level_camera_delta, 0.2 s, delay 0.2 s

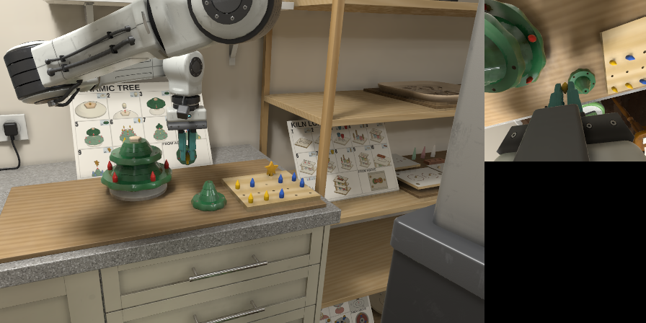R -134 316 932, 0 100 1, 97 0 25, 12. Base. Camera 450, 1 34 94, 100 -2 0

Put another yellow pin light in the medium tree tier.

R408474491499509500498 B500500500
